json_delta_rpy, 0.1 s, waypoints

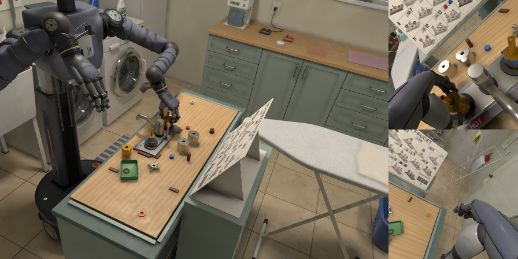R 529 -306 1259, 0 0 -100, 100 0 0, 96, tips 15 -12 123, 21 106 124, 4 106 125, -13 107 122, -28 104 102. L 496 158 933, -1 1 -100, -100 -6 1, 38, tips 16 -19 125, 23 -72 126, 6 -73 126, -10 -43 56, -22 -42 51. Base. Camera 1193 -858 1774, -39 72 -58, 83 55 12

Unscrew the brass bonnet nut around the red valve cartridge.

{"right": {"position": {"x": -0.1, "y": 0.4, "z": -0.1}}, "left": {"position": {"x": 0.2, "y": 0.1, "z": 1.0}, "rotation": {"roll": -0.5, "pitch": 0.1, "yaw": -25.0}, "grip": 0.49, "thumb": {"thumb_x": -1.0, "thumb_y": 5.0, "thumb_z": 0.0}, "index": {"index_x": 0.0, "index_y": -6.0, "index_z": 0.0}, "middle": {"middle_x": 0.0, "middle_y": -5.0, "middle_z": 0.0}, "ring": {"ring_x": 0.0, "ring_y": 2.0, "ring_z": 3.0}, "little": {"little_x": 1.0, "little_y": 2.0, "little_z": 2.0}}}
